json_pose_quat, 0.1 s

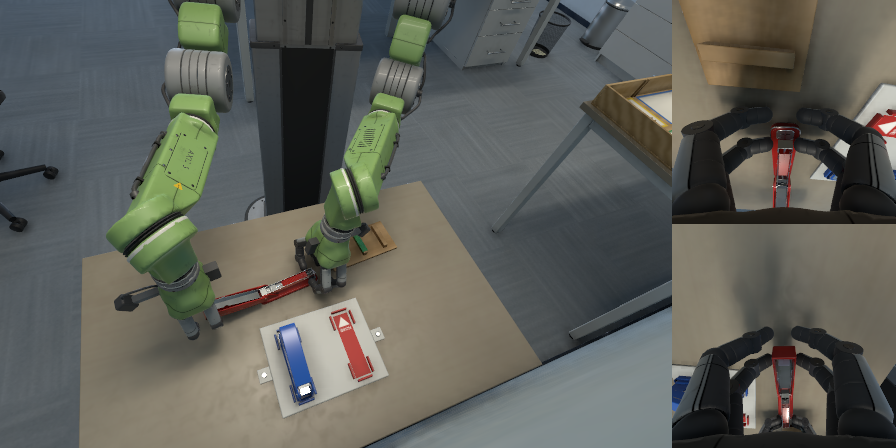R 529 -242 55, 0 2 -100, -94 -35 0, 18, tips 18 -18 145, 18 16 145, -18 20 146, -18 -20 146. L 450 -31 4, 8 -21 -97, 93 36 0, 23, tips 18 19 130, 18 -19 131, -18 -19 130, -18 19 130. Base. Camera 782 -106 669, -56 17 -81, 15 98 11
{"right": {"position": [0.529, -0.242, 0.055], "rotation": [0.005, -0.821, 0.571, 0.007], "gripper": 0.018, "thumb": [0.018, -0.018, 0.145], "index": [0.018, 0.016, 0.145], "middle": [-0.018, 0.020, 0.146], "ring": [-0.018, -0.020, 0.146]}, "left": {"position": [0.450, -0.031, 0.004], "rotation": [0.093, 0.562, 0.820, -0.065], "gripper": 0.023, "thumb": [0.018, 0.019, 0.130], "index": [0.018, -0.019, 0.131], "middle": [-0.018, -0.019, 0.130], "ring": [-0.018, 0.019, 0.130]}, "base": [0.000, 0.000, 0.000]}

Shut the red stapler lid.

{"right": {"position": [0.527, -0.237, 0.071], "rotation": [0.005, -0.823, 0.568, 0.007], "gripper": 0.000, "thumb": [0.018, 0.004, 0.133], "index": [0.018, -0.014, 0.126], "middle": [-0.018, -0.017, 0.125], "ring": [-0.018, 0.017, 0.125]}, "left": {"position": [0.449, -0.030, 0.001], "rotation": [0.092, 0.562, 0.819, -0.064], "index": [0.018, -0.020, 0.131], "middle": [-0.018, -0.020, 0.131], "ring": [-0.018, 0.020, 0.131]}}
